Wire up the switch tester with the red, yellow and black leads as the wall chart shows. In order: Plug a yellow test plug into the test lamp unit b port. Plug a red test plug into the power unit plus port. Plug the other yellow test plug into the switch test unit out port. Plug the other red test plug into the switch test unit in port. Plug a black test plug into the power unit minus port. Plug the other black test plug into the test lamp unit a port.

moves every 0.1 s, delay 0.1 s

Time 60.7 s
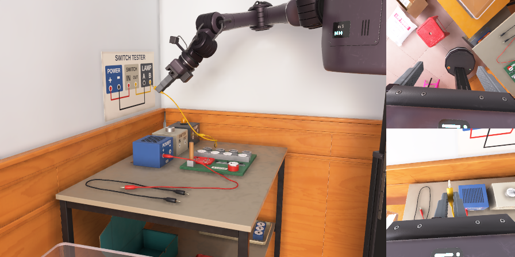C512 R470532560430569518529505596011e566467607 L535476400500600500464500593110e612406396

R527497546505502499500e543494510
R532499547505502499500e546490508
R533500546506502498500e543487504
R532500545506502497500e541487500
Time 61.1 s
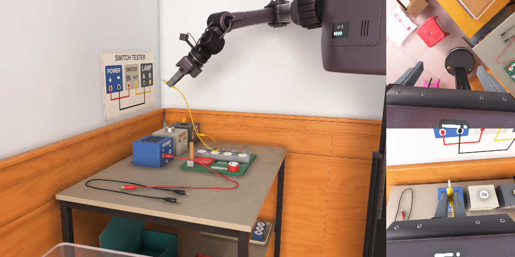C512 R480530580431568525532497595011e585463612 L535476400500600500464500593110e612406397

R531503544505503497500e539488497
R530511544505503497500e535489495
R528519543504502496500
R525530537500502493500
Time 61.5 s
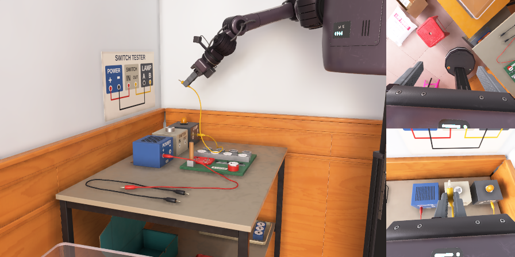C512 R495533603436569534535487593011e605456610 L535476400500600500464500593110e612406396

R521540530496502489500
R514548521492501487500
R508553512490500486500
R504554505489500485500
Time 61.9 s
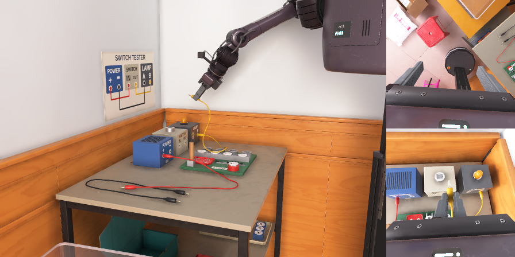C512 R502550615447579531535487593011e602456611 L535476400500600500464500593110e612406397

R502554500488501485500
R501554498488501486500
R500552498489500487500
R499544499493500492500
